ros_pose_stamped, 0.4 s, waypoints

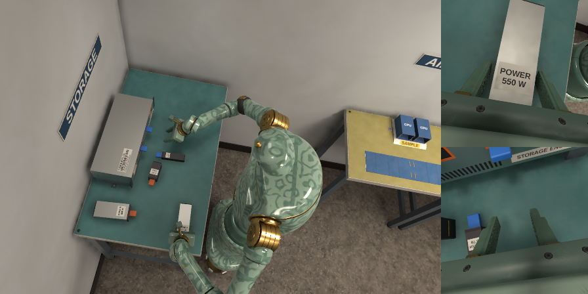R 531 -266 68, 62 1 -79, 2 -100 1, 48. L 356 174 28, 5 -65 -76, -100 -8 0, 68. Base. Camera 331 559 1654, -4 -46 -89, -98 -15 13
right_pose: {position: {x: 0.5305, y: -0.2657, z: 0.0680}, orientation: {x: -0.945, y: -0.010, z: -0.327, w: 0.000}}
right_gripper: {position: 0.0480}
left_pose: {position: {x: 0.3558, y: 0.1745, z: 0.0285}, orientation: {x: 0.690, y: -0.635, z: 0.254, w: 0.235}}
left_gripper: {position: 0.0679}
base: {forward: 0.0000, left: 0.0000, turn_left: 0.000}

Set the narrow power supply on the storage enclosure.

right_pose: {position: {x: 0.5305, y: -0.2658, z: 0.0679}, orientation: {x: -0.945, y: -0.010, z: -0.327, w: 0.001}}
left_pose: {position: {x: 0.3561, y: 0.1725, z: 0.0211}, orientation: {x: 0.691, y: -0.635, z: 0.254, w: 0.233}}
